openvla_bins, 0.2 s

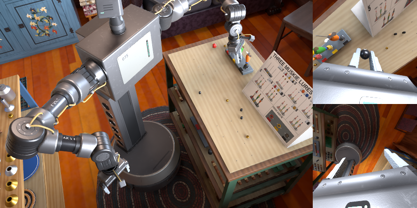R -164 320 1176, 9 60 80, -64 65 -41, 110. L 462 -252 1574, 32 68 66, -52 71 -47, 27. Base. Camera 1355, -9 -60 -80

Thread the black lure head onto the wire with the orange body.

128 128 128 128 128 128 255 141 111 130 126 110 105 50 128 128 128
